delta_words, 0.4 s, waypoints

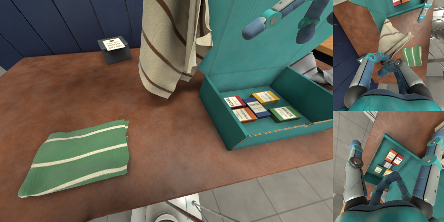R 191 54 145, 1 100 1, 4 -1 100, 92, tips 0 -76 123, 96 0 109, 0 30 123, 16 0 92. L 25 -93 230, 3 98 20, 66 13 -74, 64, tips 0 -19 95, 8 0 120, 0 -97 107, -6 0 119. Base. Head 0 52. Camera 287, 0 79 62, 100 0 0

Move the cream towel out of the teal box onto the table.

R right 0 open 1t500500500i501500499m500499500r500500500 L right 0 open 1t500500502i493500497m500499499r508500495 B501497533
